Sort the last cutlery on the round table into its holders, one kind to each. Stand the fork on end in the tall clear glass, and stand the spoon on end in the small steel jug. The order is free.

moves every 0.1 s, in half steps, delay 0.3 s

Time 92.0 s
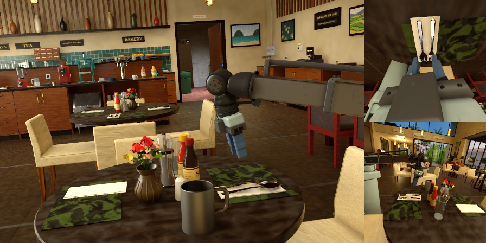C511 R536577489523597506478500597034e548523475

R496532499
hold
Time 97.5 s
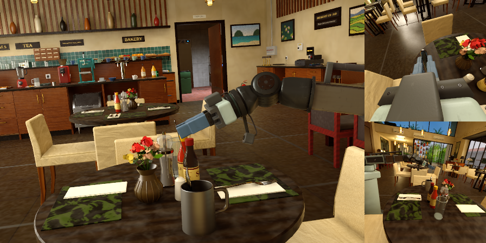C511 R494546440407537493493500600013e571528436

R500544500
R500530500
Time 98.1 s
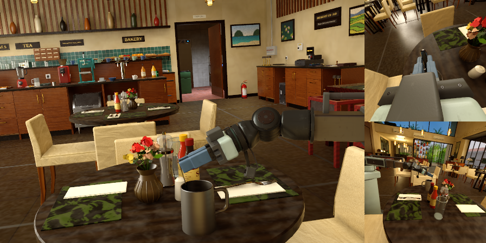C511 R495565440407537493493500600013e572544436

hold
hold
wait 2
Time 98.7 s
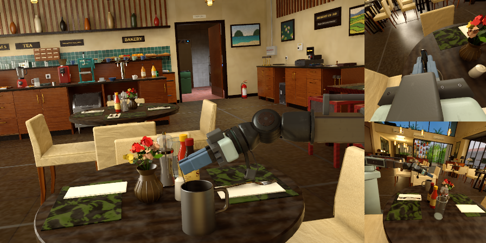C511 R495566440408537493493500600019e572545436

hold
R506490501
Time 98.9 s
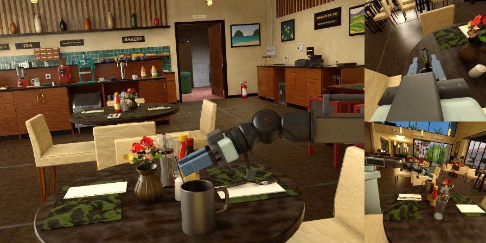C511 R495566440407537493493500600034e571545436

R516474502
R529458507500498496500
R538446517501498492500
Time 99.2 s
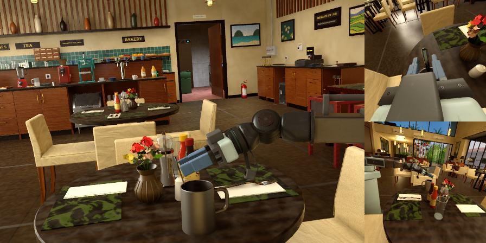C511 R495566440407537493493500600034e571545436

R547454539502498482500
R556472564504498465500
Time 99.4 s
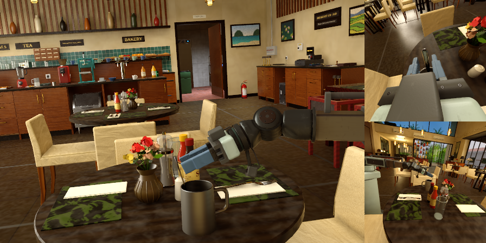C511 R496563440408537493493500600034e573543436

R557498586504498451500
R552522596505498443500
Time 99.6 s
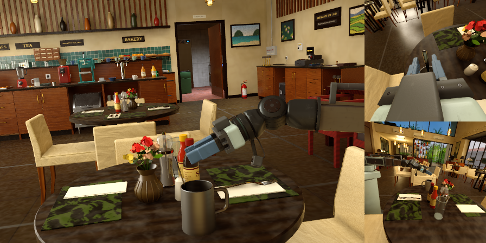C511 R500558442409540493492500600034e576537438

R549540603507498439500
R545550603507498439500
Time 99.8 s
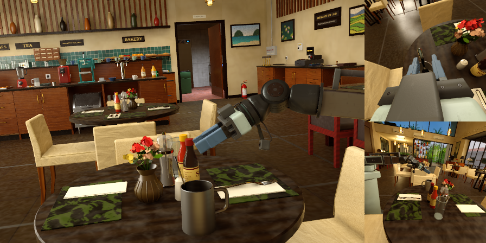C511 R507554448414551492491500600034e579528444

R538558600507500441500
R536562596507500441500
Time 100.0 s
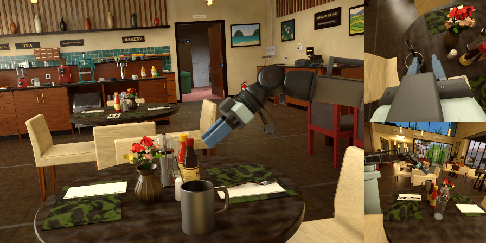C511 R512556458427567493490500600034e577522452

R536566594507500441500
R533568587505498445500
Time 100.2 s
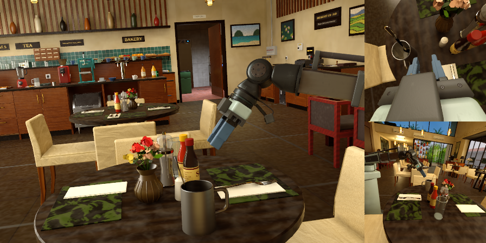C511 R518561470444582494489500599034e572519462

R529570573504498453500
R520570552504500465500
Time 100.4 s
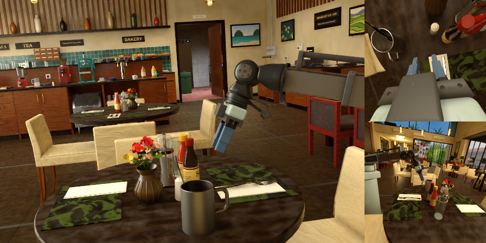C511 R522568480463593496490500599034e565519471

R512562529504500479500
R504548514503500490500
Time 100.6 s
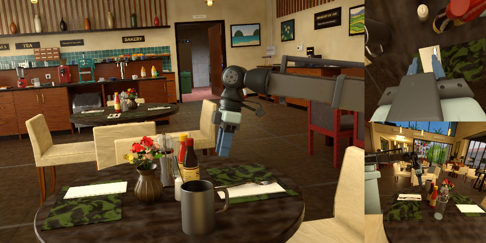C511 R525575489482598498489500599034e557522478

R503532506
hold
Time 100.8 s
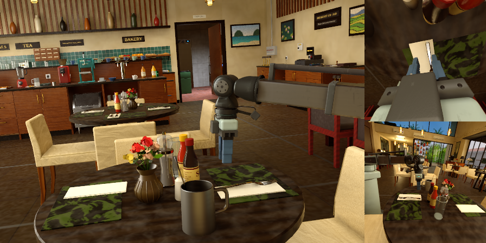C511 R528582495495600499489501599034e552528483

hold
hold
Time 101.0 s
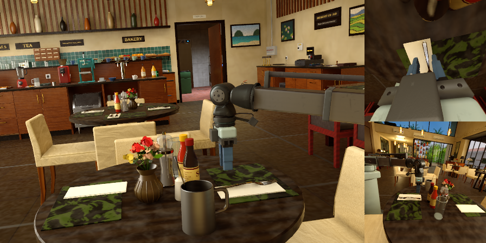C511 R529588497500600500489500599034e550532485

hold
R498518500
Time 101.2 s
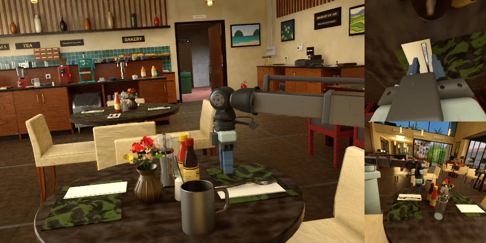C511 R529590497500600500489500599034e550534485

R498538500
R500550500
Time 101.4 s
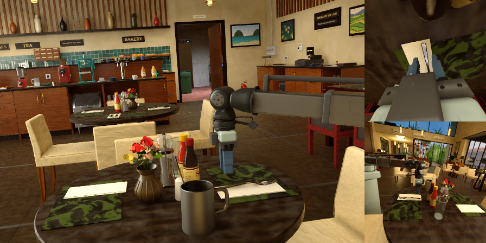C511 R529589497500600500489500599034e550534485

R502552500
R500542500
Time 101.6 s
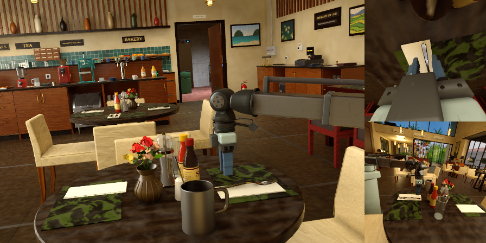C511 R528592497500600500489500599034e550535485

R500530500
R500516500
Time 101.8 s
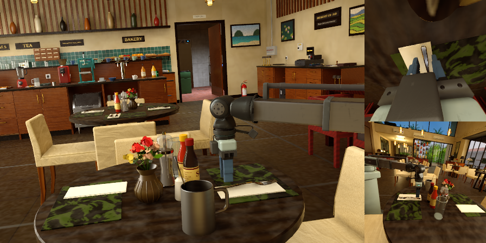C511 R529598497500600500489500599034e550540485

hold
hold
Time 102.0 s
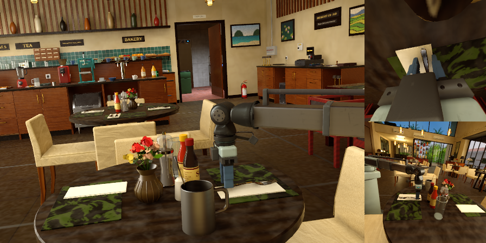C511 R529602497500600500489500599034e550544485

hold
R500500500500500500466
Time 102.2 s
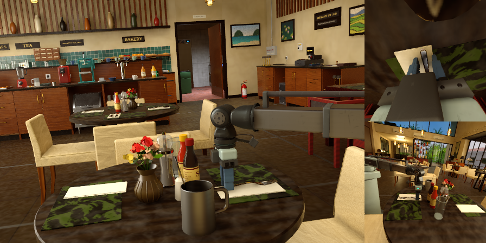C511 R529603497500600500489500599034e550546485

hold
hold
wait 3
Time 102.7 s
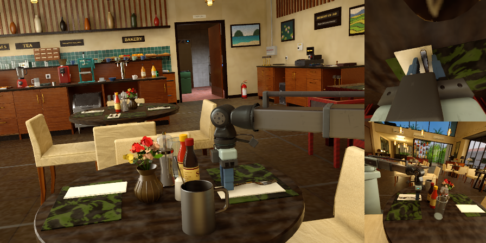C511 R529603497500600500489500599030e550546485

hold
hold
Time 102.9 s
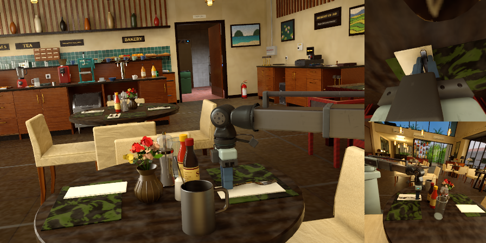C511 R529603497500600500489500599014e550546485

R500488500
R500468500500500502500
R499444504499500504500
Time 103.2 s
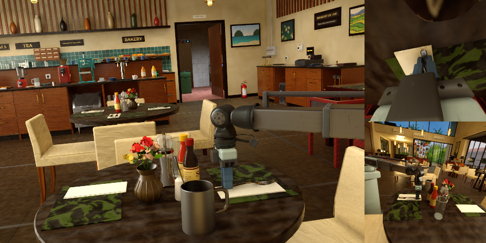C511 R529603497500600500489500599013e550546485

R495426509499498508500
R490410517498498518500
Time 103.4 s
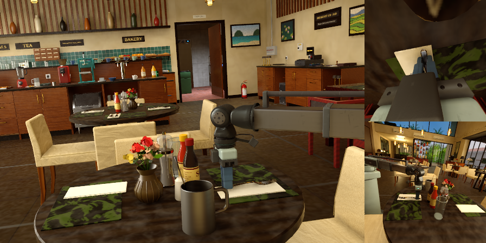C511 R529602497500600500489500599013e550545485

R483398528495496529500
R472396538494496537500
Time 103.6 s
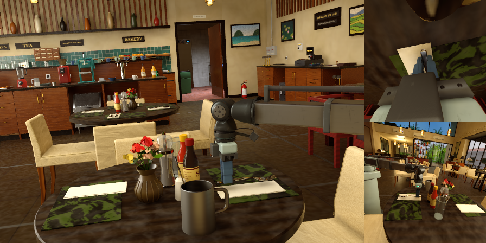C511 R528596498498600500489500599014e551540485

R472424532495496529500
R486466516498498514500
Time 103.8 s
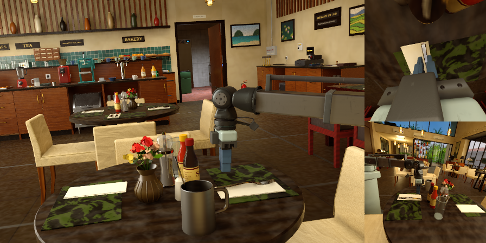C511 R527587499492600499488500599007e553532487

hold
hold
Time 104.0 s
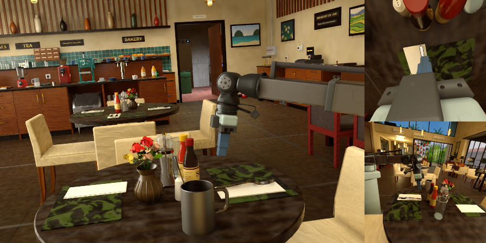C511 R524575503479598497487500599000e557523491

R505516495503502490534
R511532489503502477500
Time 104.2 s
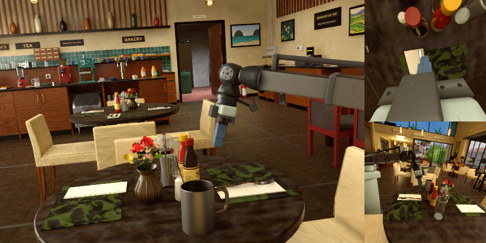C511 R523571505473596496486500599000e558519494

R516550480504502467500
R519564477505504461500
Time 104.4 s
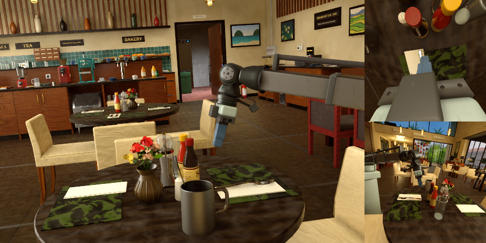C511 R523571505473596496486500599000e559520494

R519578477505504461500
R518586480504504465500
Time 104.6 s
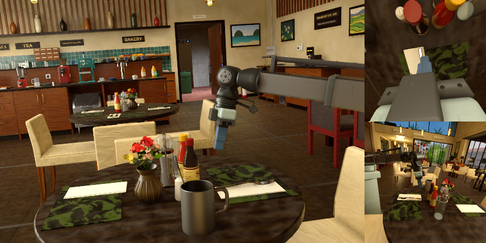C511 R524575504481598497486500599000e556522492

R512578486503502475500
R505564493503502488500
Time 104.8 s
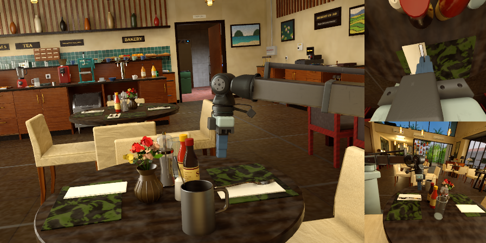C511 R526581502495600499488500599007e550527489

R504550498
R502534500
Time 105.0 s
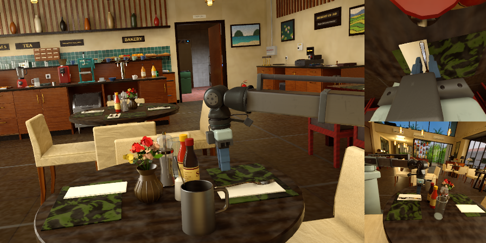C511 R528591499508600501489500599025e545535486

R500516500
hold
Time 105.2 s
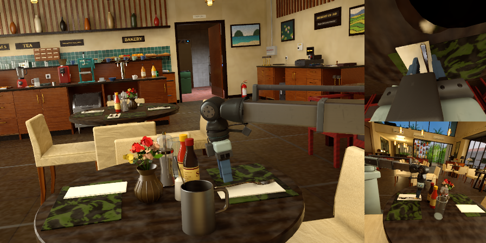C511 R529598498514599501490500600034e543542485

hold
R500500500500500500466
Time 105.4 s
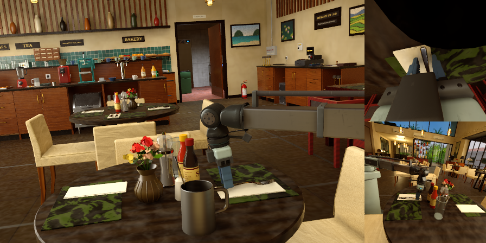C511 R529602498514599502490500600034e543546485

hold
hold
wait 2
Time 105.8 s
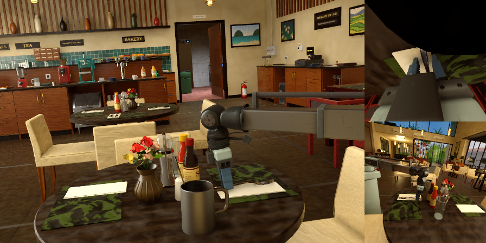C511 R529603498514599502490500600034e543546485

hold
hold
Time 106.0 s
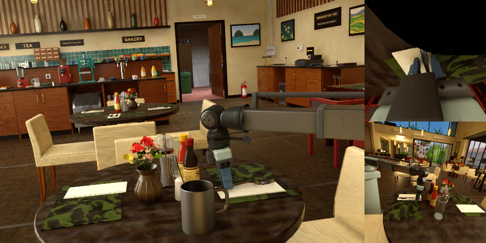C511 R529603498514599502490500600025e543546485

hold
R500496502
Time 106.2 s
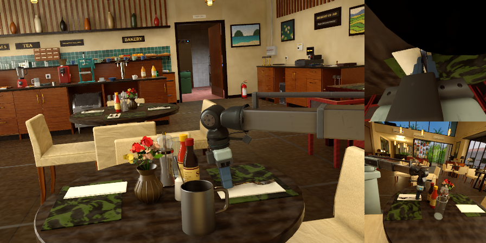C511 R529603498514599502490500600013e543546485

R502480502
R504460501498500502500
R510440503499500508500
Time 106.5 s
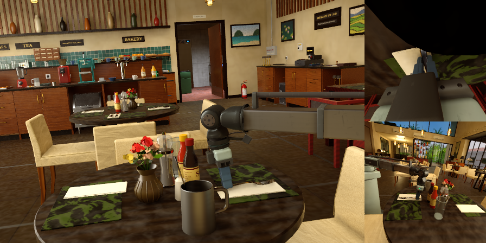C511 R529603498514599502490500600013e543546485

R519426504498498514500
R525416509497498525500
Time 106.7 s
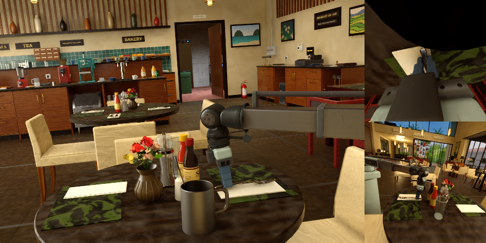C511 R529601499514599501490500600013e543545485

R524412515496500533500
R509404525497500539500
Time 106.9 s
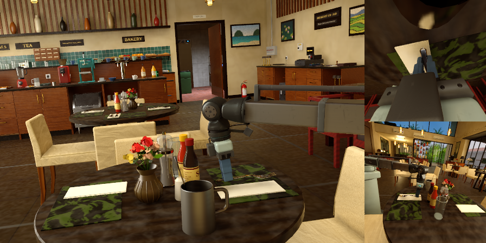C511 R530595499511599501490500600013e545539486

R484402534495500543500
R459406541495500541500
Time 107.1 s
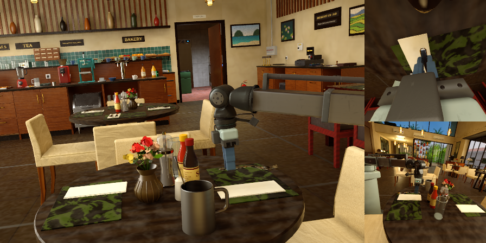C511 R532586500503600500489500599013e552531487

R441412546497500539500
R433418546497500539500
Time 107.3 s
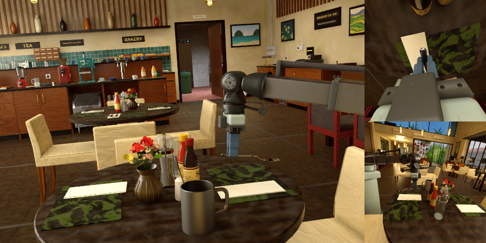C511 R534576502488599499489500599013e561522489

R429416549495500541500
R430418553495500543500
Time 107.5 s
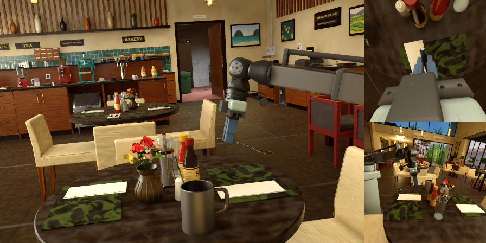C511 R530565507472596497489500599013e566514494

R426418555495502545500
R424420556496502547500
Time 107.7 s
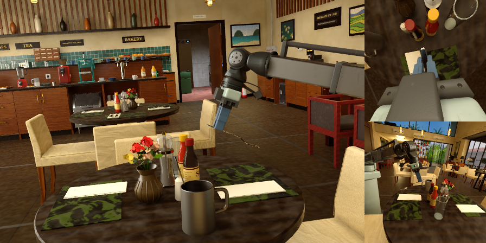C511 R523556512459591496489500599013e566509499

R422428554495502545500
R420440556495502545500
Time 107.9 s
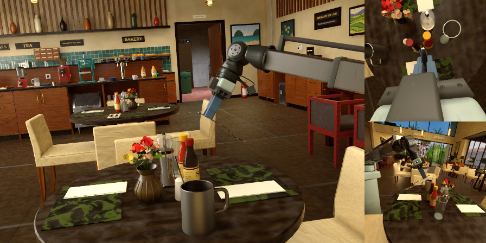C511 R515547517446584494489500599013e565505506

R420454556496502547500
R426472551497502543500
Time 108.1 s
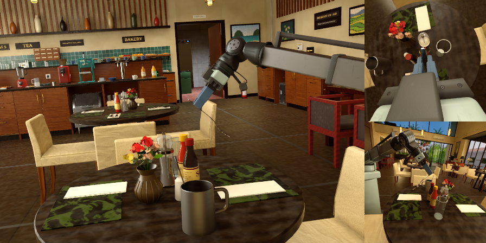C511 R507538523432573493490500599013e564502512

R437492542498502536500
R452504532497502529500
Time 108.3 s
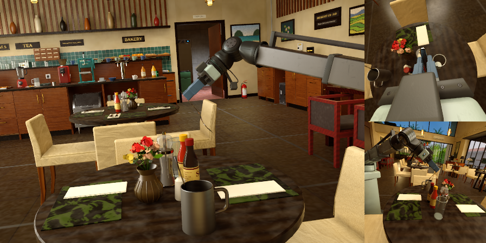C511 R498531529421561492491500600013e562502518

R468508520498502518500
R483508510499502510500
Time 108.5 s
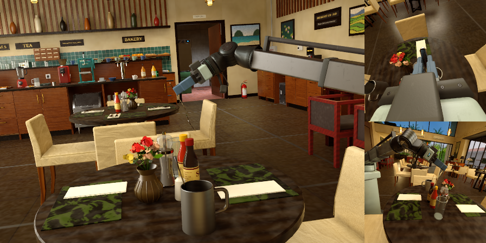C511 R490528535412547492491500600013e559506524

hold
hold
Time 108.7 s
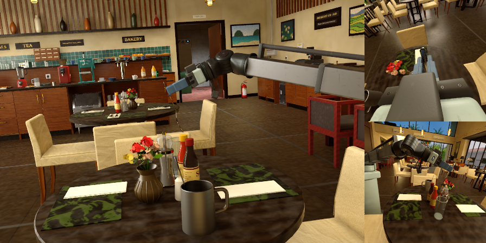C511 R484528539407536492492500600013e556511527

hold
R500522500
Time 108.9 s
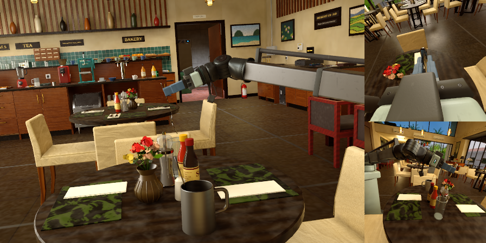C511 R482529541406532493493500600013e555514528

R500546500
R500566500
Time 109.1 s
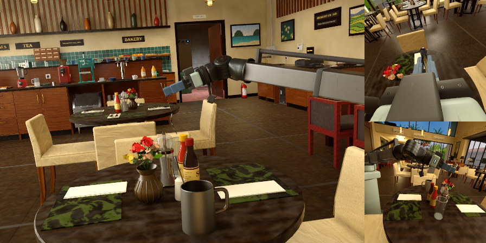C511 R482529541405532493493500600013e555514528

R500580500
R500592500
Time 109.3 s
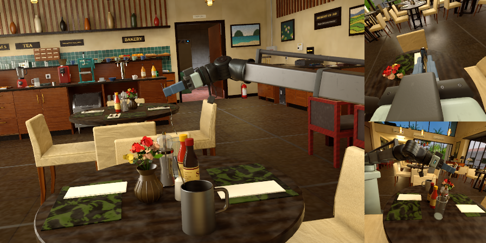C511 R482530540406532493493500600013e555516528

R500596500
R500586500
